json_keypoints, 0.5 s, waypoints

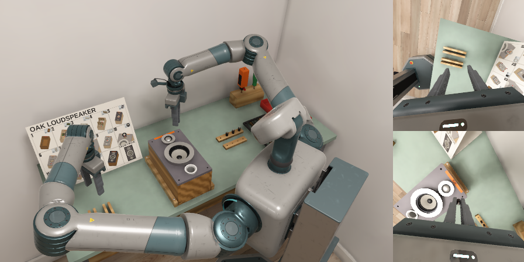R 594 -139 1016, -1 0 -100, 42 -91 0, 12. L 600 304 987, 0 0 -100, 100 5 0, 56. Base. Camera -169 681 1990, 46 -58 -68, -77 -64 2
{"right": {"points": [595.4, -138.6, 1136.4, 587.6, -124.2, 1016.5, 601.2, -153.5, 1016.4]}, "left": {"points": [599.8, 304.4, 1107.2, 638.2, 306.3, 987.4, 562.3, 302.5, 987.1]}, "base": [0.0, 0.0, 0.000]}

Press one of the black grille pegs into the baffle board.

{"right": {"points": [636.5, -36.3, 1115.8, 632.1, -26.8, 995.8, 640.5, -44.9, 995.7]}, "left": {"points": [599.9, 305.0, 1107.0, 638.3, 306.9, 987.1, 562.3, 303.1, 986.8]}, "base": [0.0, -0.1, 0.000]}
